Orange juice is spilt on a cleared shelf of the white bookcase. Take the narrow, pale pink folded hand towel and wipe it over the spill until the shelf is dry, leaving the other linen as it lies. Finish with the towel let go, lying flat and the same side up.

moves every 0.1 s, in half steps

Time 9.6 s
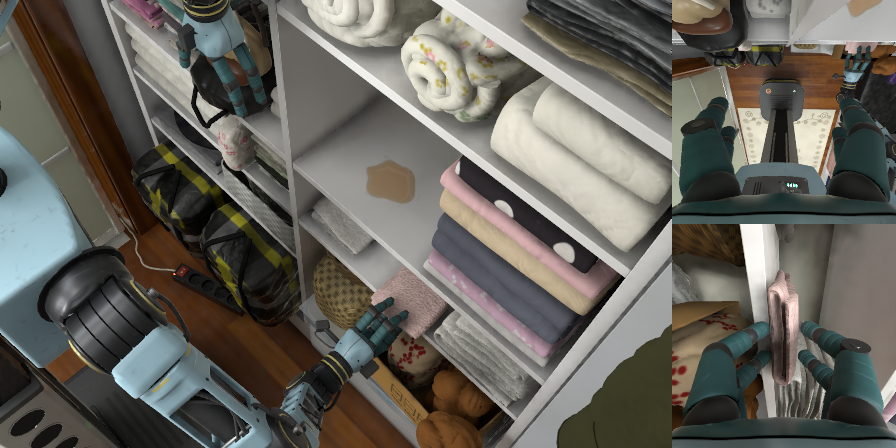C560 R524812383573500569500400500032t519477632i519525632m481524632r481477631e473747305 L455698430500600500569500428112t519566631i519434631m481434631r481566631e385658457

Rt500517493i500473489m500474489r500525489
R498496501t500523490i500466483m500466483r500533483
R495486497501500498500i500468485r500532485
R493476496505500494500t500519492i500471486m500471486r500529486
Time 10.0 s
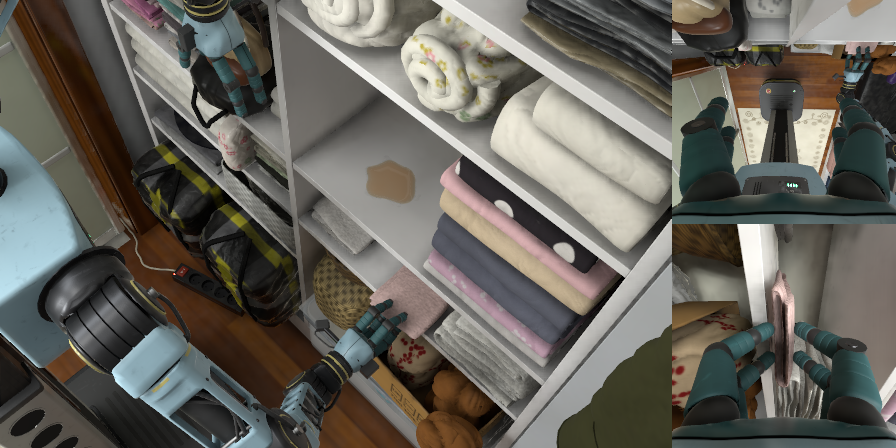C560 R523811383573499569499400500018t519483629i519517629m481517629r481483629e474747305 L455698430500600500569500428112t519566631i519434631m481434631r481566631e385658457

R492470494506500494500
R492472494506500494500r500525488
hold
R498488499
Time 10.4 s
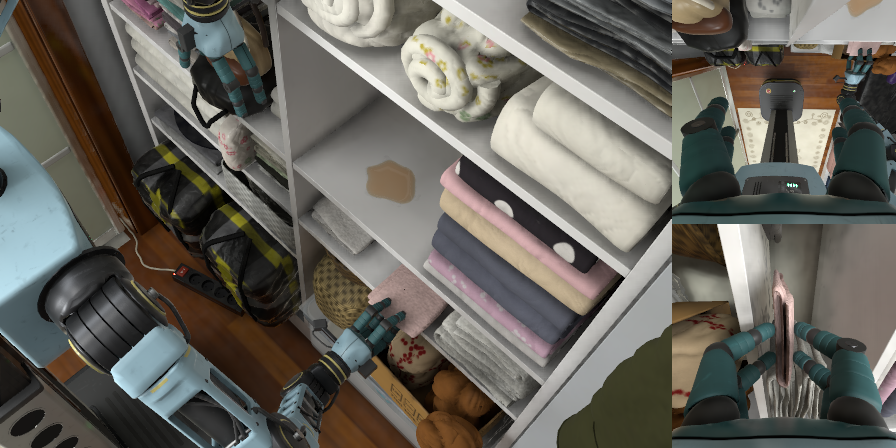C560 R523807382573496569497400497018t519484629i519517629m481518629r481484629e474745303 L455698430500600500569500428112t519566631i519434631m481434631r481566631e385658457

hold
hold
hold
R477488486503496497500e506488492
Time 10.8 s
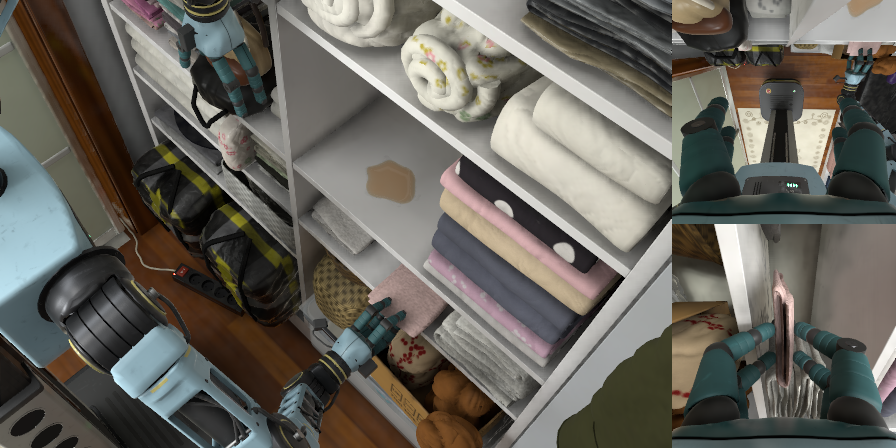C560 R522806382573496569497400497018t519484629i519517629m481518629r481484629e474745303 L455698430500600500569500428112t519566631i519434631m481434631r481566631e385658457

R455480468503492497500
R430470448503486497500
R413462434501484498500
R403456427501480498500
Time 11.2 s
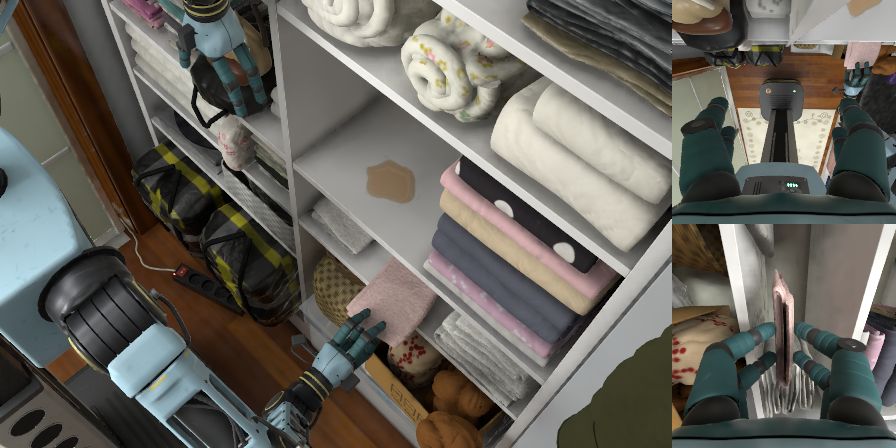C560 R513802375568495573497400496018t519484628i519517629m481518630r481484629e475739296 L455698430500600500569500428112t519566631i519434631m481434631r481566631e385658457

R398454424501480498500
R395452423503480497500
R395452423503480497500
R398448424503478497500t500515494m500473486
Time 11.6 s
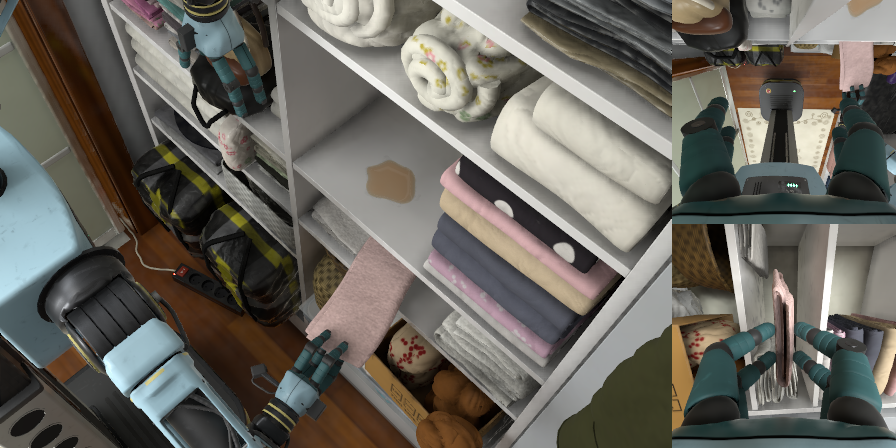C560 R493794360558495581497400496018t519484628i519517629m481518630r481484629e475728287 L455698430500600500569500428112t519566631i519434631m481434631r481566631e385658457

R398444426503478497500
R401438428503478497500
R404430431503478497500
R411416439503478497500
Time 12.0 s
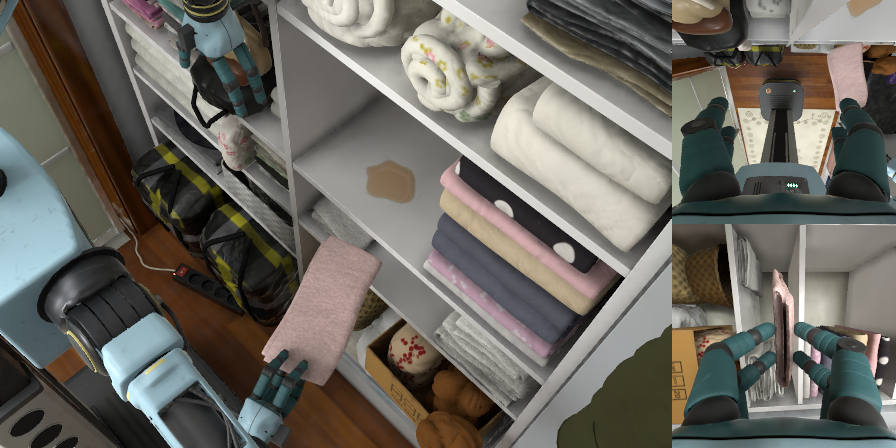C560 R477783348548495588497400496018t519484628i519517629m481518630r481484629e475717283 L455698429500600500569500428112t519566631i519434631m481434631r481566631e385658457

R422404450503480497500
R445396469504484499500
R465394490504488499500
R494402516
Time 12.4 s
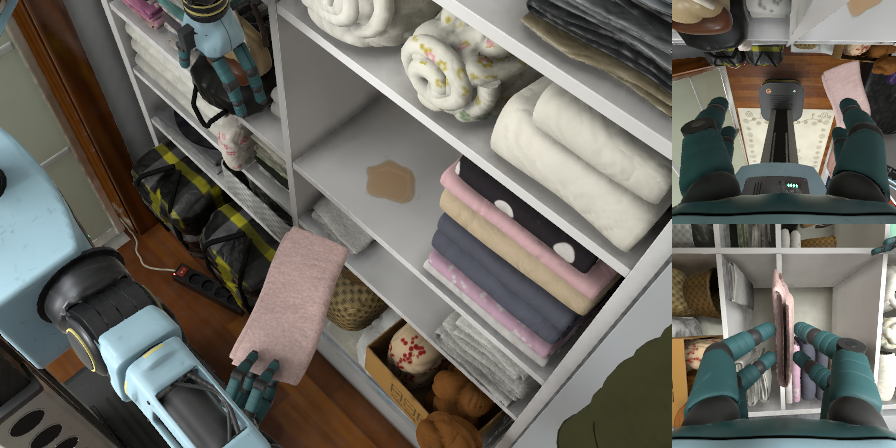C560 R468766343540495591498400496018t519484628i519517629m481518630r481484629e478702282 L455698430500600500569500428112t519566631i519434631m481434631r481566631e385658457

R516416539503498497500
R541438565503504497500
R557458585503510497500
R566478601504514499500
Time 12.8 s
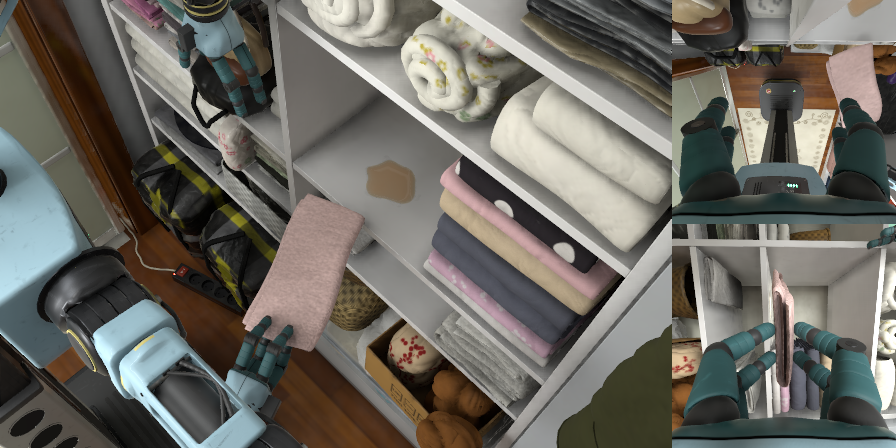C560 R476756355543494590497400495018t519484628i519517629m481518630r481484629e479691284 L455698430500600500569500428112t519566631i519434631m481434631r481566631e385658457

R570490608502518499500
R568498613502522499500
R563500617500524500500
R555500621501528502500
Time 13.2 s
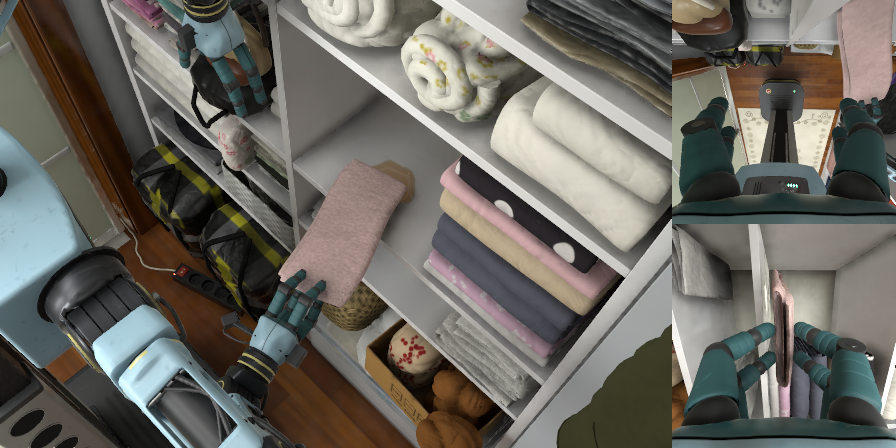C560 R488756374554493584496400495018t519484628i519517629m481518630r481484629e479699284 L455698430500600500569500428112t519566631i519434631m481434631r481566631e385658457

R550500623501530502500
R544500625501530502500e506636542
R541502623499530502500
R534510611494526506500
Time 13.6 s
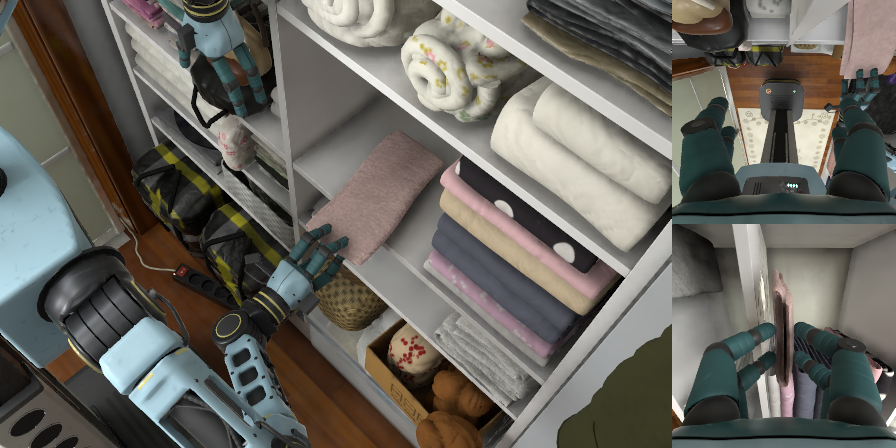C560 R497757395569493572496400495018t519484628i519517629m481518630r481484629e480722289 L455698430500600500569500428112t519566631i519434631m481434631r481566631e385658457

R526518592489520512500
R518524566489514512500
R509526545490508509500
R489520541494502506500
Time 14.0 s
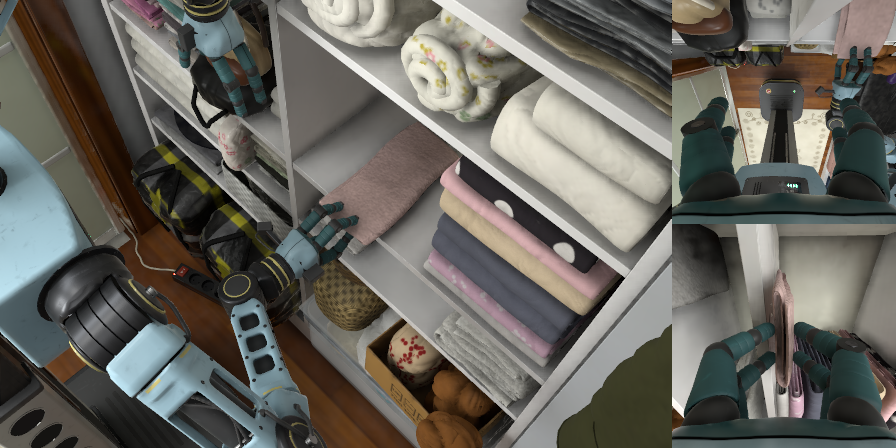C560 R500761406575502566501400501018t519483629i519517629m481517629r481483629e480735299 L455698430500600500569500428112t519566631i519434631m481434631r481566631e385658457

R470510545497498503500
R455504551499494502500
R451500550
R463500536500494500500
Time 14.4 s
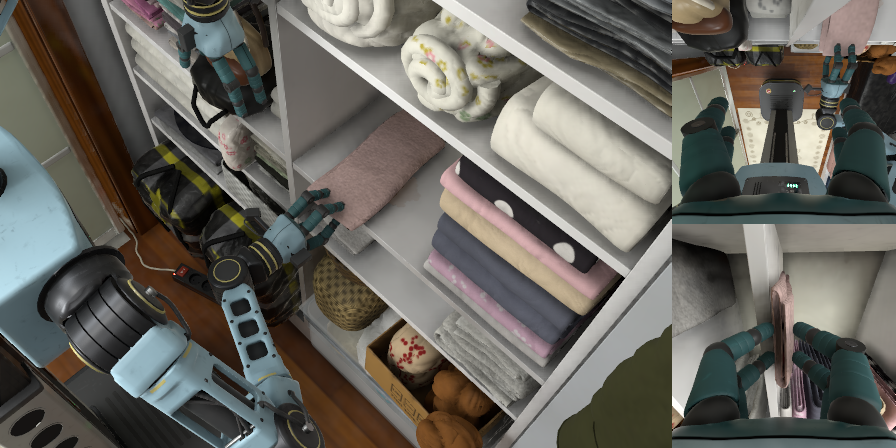C560 R494762414573503568502400502018t519483629i519517629m481517629r481483629e478743306 L455698430500600500569500428112t519566631i519434631m481434631r481566631e385658457

R479498519
hold
R496498501
hold
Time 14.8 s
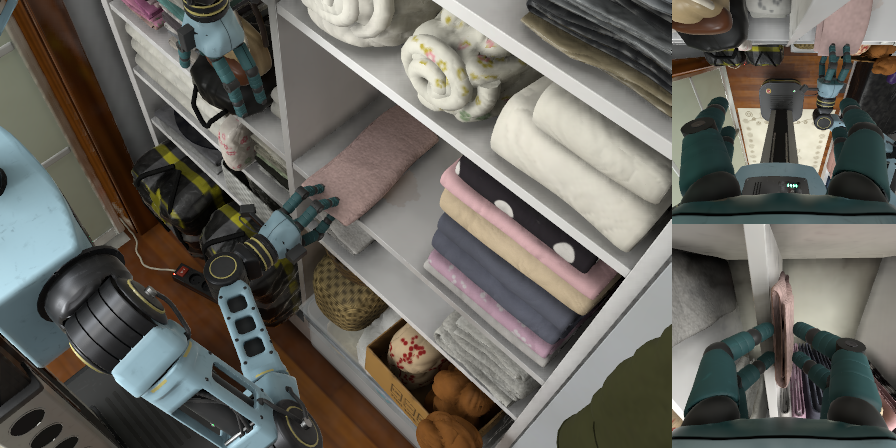C560 R492762416573503569502400502018t519483629i519517629m481517629r481483629e477745308 L455698429500600500569500428112t519566631i519434631m481434631r481566631e385658457

R498498501498498501500
hold
hold
hold
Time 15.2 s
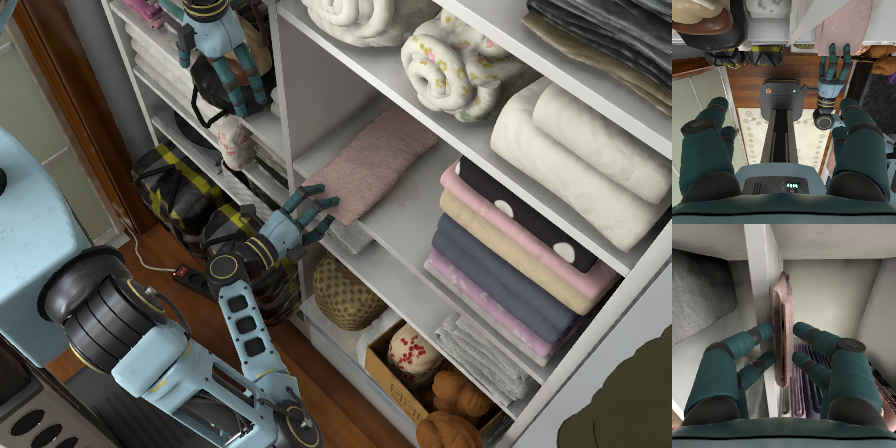C560 R492762416572503569502400502018t519483629i519517629m481517629r481483629e477745307 L455698430500600500569500428112t519566631i519434631m481434631r481566631e385658457

R511500486499502502500t500516494r500527487
R525500472499504502500
R542500454499506502500
R552500443498506501500
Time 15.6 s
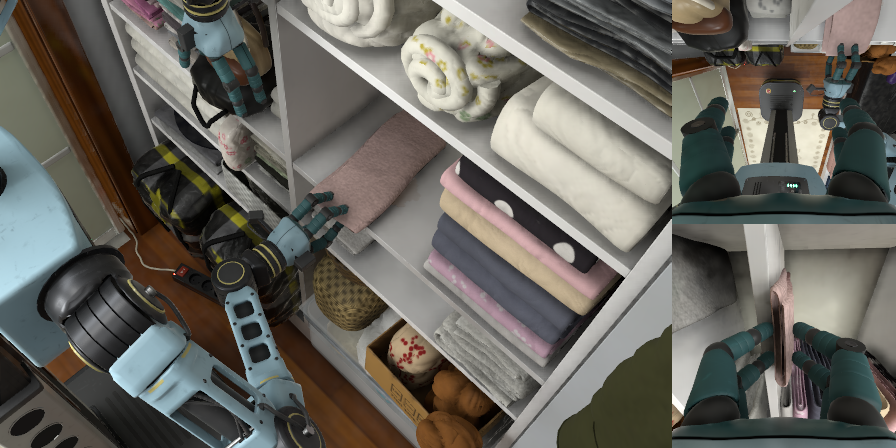C560 R497762411574505568504400503018t519482629i519516629m481516629r481483630e478741304 L455698430500600500569500428112t519566631i519434631m481434631r481566631e385658457

R558498435498508501500
R558498435500510500500
R550498443500510500500
R537498457500510500500i500476488m500475488r500528486
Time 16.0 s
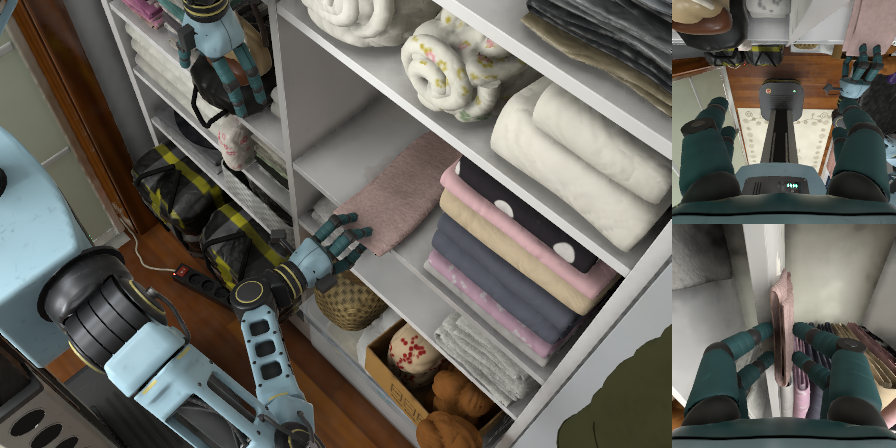C560 R507762400576505564504400503018t519482629i519516629m481516629r481483630e480732296 L455698429500600500569500428112t519566631i519434631m481434631r481566631e385658457

R512498484500504500500e506486498
R485498513500500500500
R462500539500496500500
R448498555500494500500
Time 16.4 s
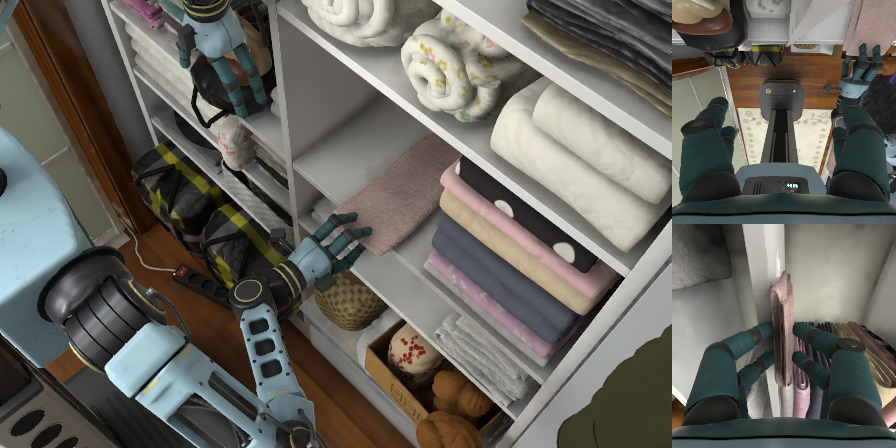C560 R505762402577505564504400503018t519482630i519516629m481516629r481483630e480732297 L455698430500600500569500428112t519566631i519434631m481434631r481566631e385658457

R440498564500492500500
R438498565500490500500
R443498559
R452498548498494501500
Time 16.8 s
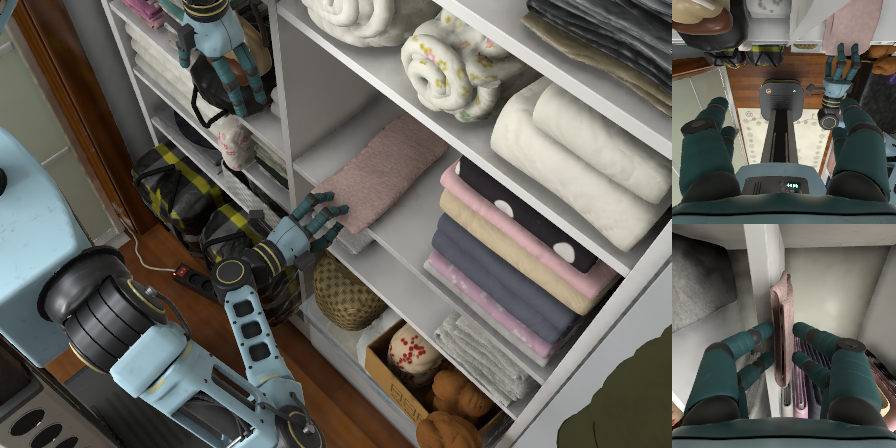C560 R495762413574505567504400503018t519482630i519516629m481516629r481483630e478742305 L455698430500600500569500428112t519566631i519434631m481434631r481566631e385658457

R469498530
R484498515500496500500
R493498504
hold
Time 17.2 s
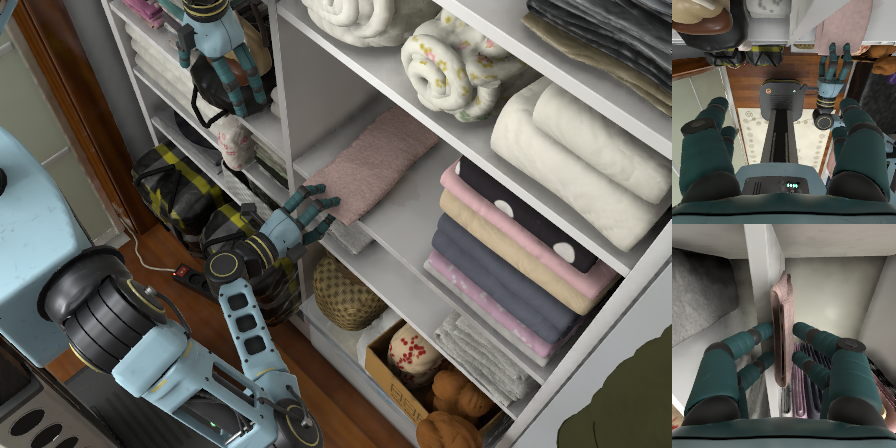C560 R493762416573505568504400503018t519482630i519516629m481516629r481483630e477745308 L455698430500600500569500428112t519566631i519434631m481434631r481566631e385658457

hold
Rt500513495i500481492m500481492r500522490
Rt500504499i500493498m500493498r500508498
Rt500499500i500501500m500501500r500499500
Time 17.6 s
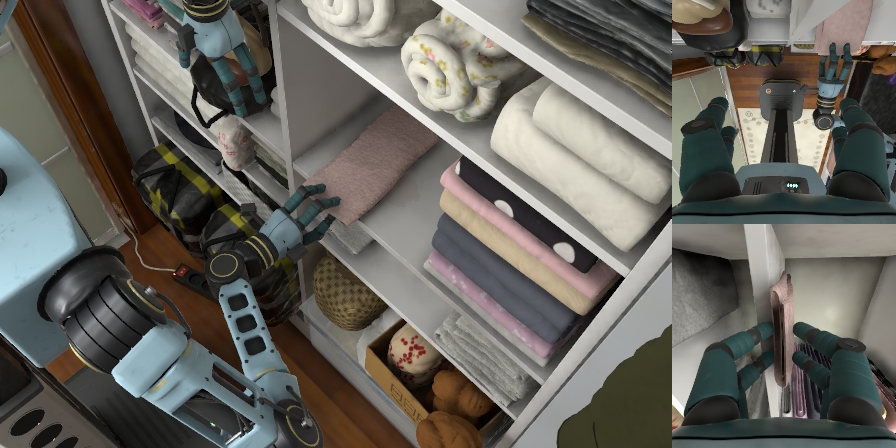C560 R492762416573505568504400503020t519481630i519517629m481517629r481482630e477745308 L455698430500600500569500428112t519566631i519434631m481434631r481566631e385658457

Rt500497500i500503500m500503500r500497500
Rt500496500i500504500m500504500r500496500
Rt500483500i500517501m500517501r500483500
Rt500482501i500520501m500520501r500482500
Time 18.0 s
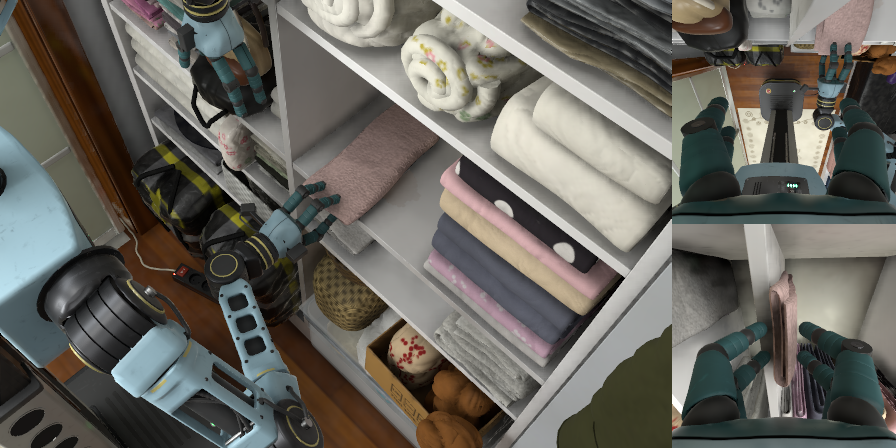C560 R492762416573505569504400503040t519471630i519527630m481527630r481472631e477745308 L455698430500600500569500428112t519566631i519434631m481434631r481566631e385658457

Rt500488501r500487501
Ri500507500m500507500r500494500
Ri500501500m500501500
R495498497t500498500i500501500m500501500r500497500
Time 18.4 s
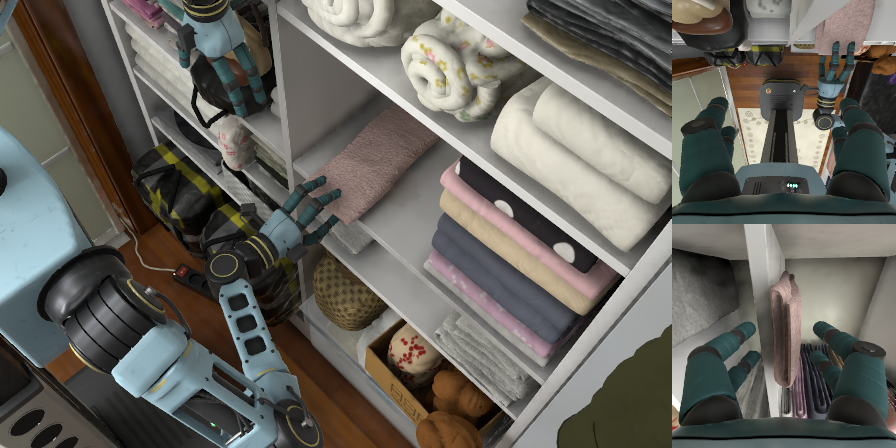C560 R492762416573505569504400503059t519463631i519538631m481538631r481463631e477745308 L455698430500600500569500428112t519566631i519434631m481434631r481566631e385658457

R478496484499500498500
R455492468499502498500t500496500i500504500m500503500r500496500
R424492450499504498500
R399496443499508498500t500495500i500505500m500505500r500495500e471522486
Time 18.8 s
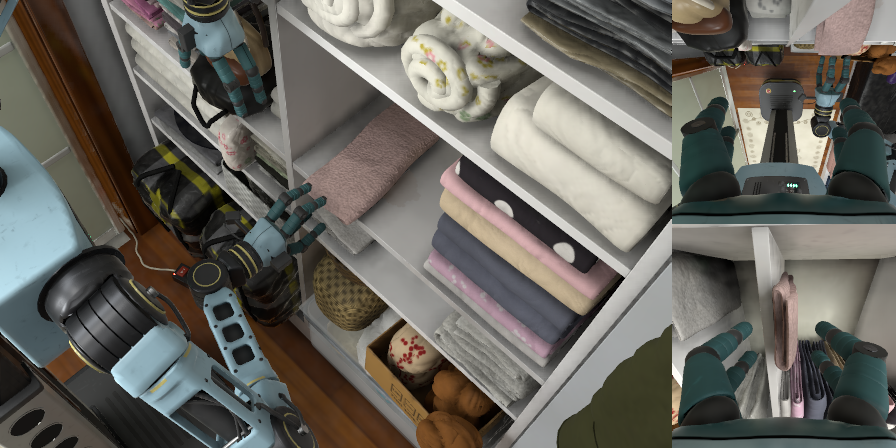C560 R484761410573505568503400503066t519459631i519541631m481540631r481459631e476745305 L455698430500600500569500428112t519566631i519434631m481434631r481566631e385658457

R386498449500512500500
R384498462502514499500t500495500i500505500m500505500r500495500
R397498479502516499500t500497500
R415498490502514499500
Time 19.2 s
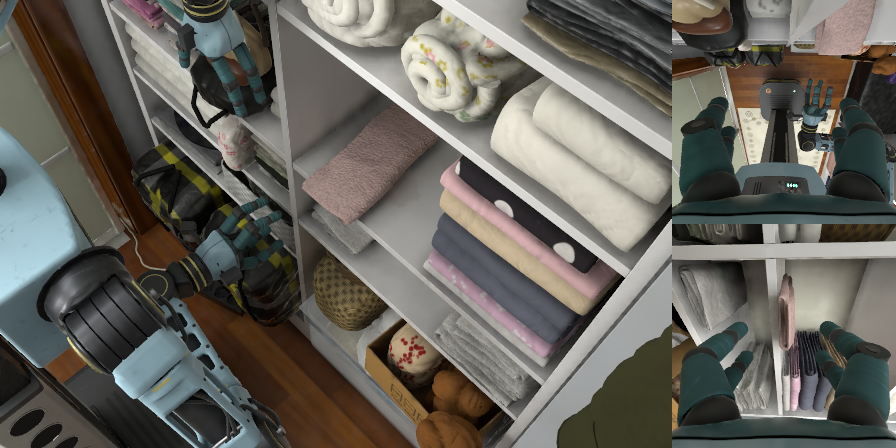C560 R466761403578505562504400503075t519454631i519545631m481545631r481455631e467753306 L455698430500600500569500428112t519566631i519434631m481434631r481566631e385658457

R445498498500510500500
hold
hold
R496500499
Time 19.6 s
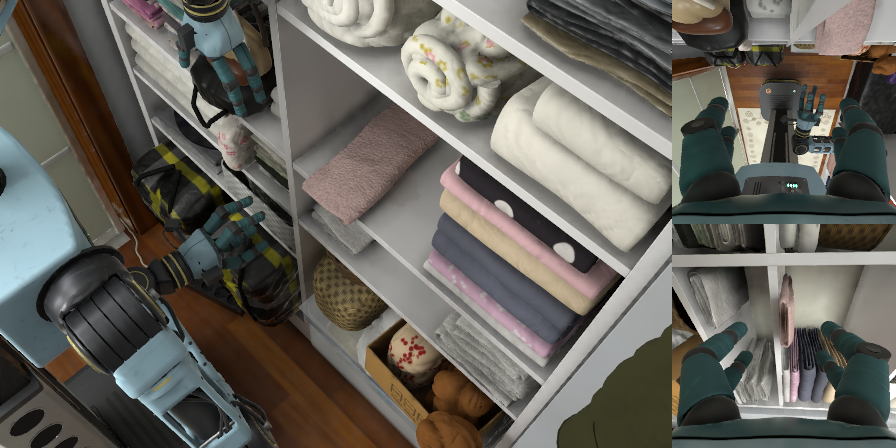C560 R461761403580505559504400503076t519454631i519546631m481545631r481454631e462757309 L455698430500600500569500428112t519566631i519434631m481434631r481566631e385658457

hold
hold
hold
hold
